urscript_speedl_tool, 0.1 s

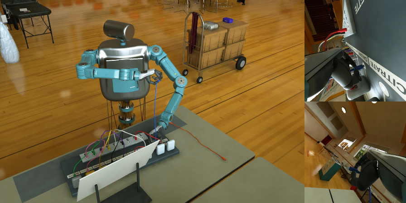R 52 763 1450, 74 67 0, 67 -74 -1, 2, tips 18 34 107, 18 56 108, 6 45 62. L 26 1188 1340, 13 54 -83, 99 1 16, 1, tips 17 -34 106, 19 -55 108, 6 -45 63. Base. Camera 1244, 0 53 85, 100 0 0

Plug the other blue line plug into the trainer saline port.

speedl(in_tool([0.000, 0.000, 0.000, 0.00, 0.00, 0.00]), a=5) # right
rq_move(255) # right
set_thumb([0.000, 0.000, 0.000]) # right
set_index([0.000, 0.000, 0.000]) # right
set_middle([0.000, 0.000, 0.000]) # right
speedl(in_tool([0.016, 0.008, 0.003, 0.00, 0.00, 0.00]), a=5) # left
rq_move(254) # left
set_thumb([0.000, 0.000, 0.000]) # left
set_index([0.000, 0.000, 0.000]) # left
set_middle([0.000, 0.000, 0.000]) # left
set_base([0.000, 0.000, 0.00])
